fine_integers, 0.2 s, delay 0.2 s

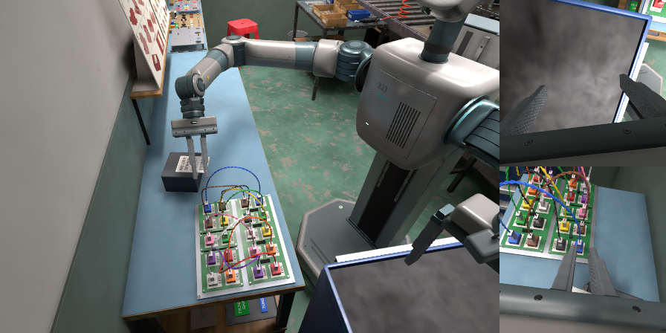R 665 -174 917, 23 65 -73, 95 -32 1, 21. L 452 399 1064, 0 0 -100, 0 -100 0, 128. Base. Camera 805 403 1509, -33 -63 -70, -88 47 -1
66466,-17413,91662,-20947,-15018,-8401,2087,45182,39853,106390,-31410,0,31,12800,0,0,0

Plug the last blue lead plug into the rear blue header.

70599,-17098,96892,-20934,-14964,-8316,6087,45265,39901,106314,-31417,0,49,12800,2,10,4
